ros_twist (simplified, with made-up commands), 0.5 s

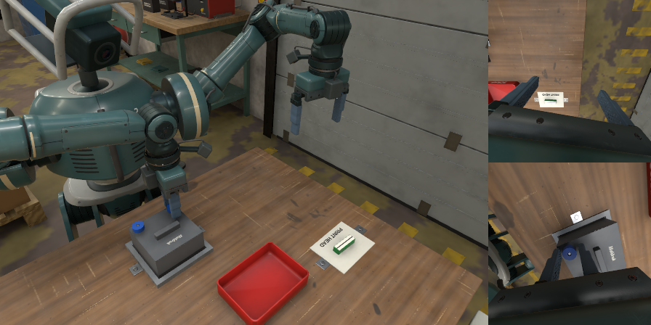R 300 77 79, 0 0 -100, 100 4 0, 33. L 332 431 209, 0 0 -100, 0 100 0, 110. Base. Camera 843 -44 586, -71 39 -59, 49 87 0

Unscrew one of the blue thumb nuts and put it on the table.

right_twist: {linear: {x: 0.000, y: 0.001, z: 0.001}, angular: {x: 0.00, y: 0.01, z: -2.20}}
right_gripper: {position: 0.033}
left_twist: {linear: {x: 0.000, y: 0.000, z: 0.000}, angular: {x: 0.00, y: 0.00, z: 0.00}}
left_gripper: {position: 0.110}
cmd_vel: {linear: {x: 0.000, y: 0.000}, angular: {z: 0.000}}
